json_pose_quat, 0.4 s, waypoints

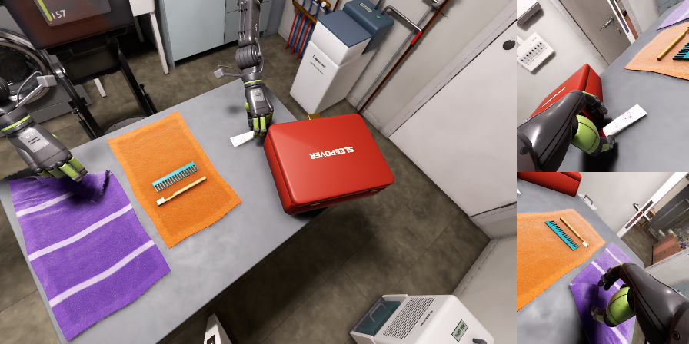R 423 -215 100, 0 1 -100, 98 18 0, 40, tips 15 19 124, 24 75 125, 7 74 125, -10 40 66, -21 39 60. L 548 290 39, 26 -8 -96, -92 28 -28, 41, tips 15 -18 124, 24 -75 125, 6 -75 125, -10 -41 66, -22 -39 60. Base. Camera 890 -112 737, -26 39 -88, 62 77 16
{"right": {"position": [0.423, -0.215, 0.100], "rotation": [0.004, -0.638, -0.770, -0.001], "gripper": 0.040, "thumb": [0.015, 0.019, 0.124], "index": [0.024, 0.075, 0.125], "middle": [0.007, 0.074, 0.125], "ring": [-0.010, 0.040, 0.066], "little": [-0.021, 0.039, 0.060]}, "left": {"position": [0.548, 0.290, 0.039], "rotation": [0.083, -0.589, 0.796, -0.113], "gripper": 0.041, "thumb": [0.015, -0.018, 0.124], "index": [0.024, -0.075, 0.125], "middle": [0.006, -0.075, 0.125], "ring": [-0.010, -0.041, 0.066], "little": [-0.022, -0.039, 0.060]}, "base": [0.000, 0.000, 0.000]}

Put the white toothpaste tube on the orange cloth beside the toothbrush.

{"right": {"position": [0.422, -0.215, 0.100], "middle": [0.006, 0.074, 0.125]}, "left": {"position": [0.548, 0.290, 0.020], "rotation": [0.083, -0.588, 0.797, -0.114], "ring": [-0.010, -0.041, 0.065]}}
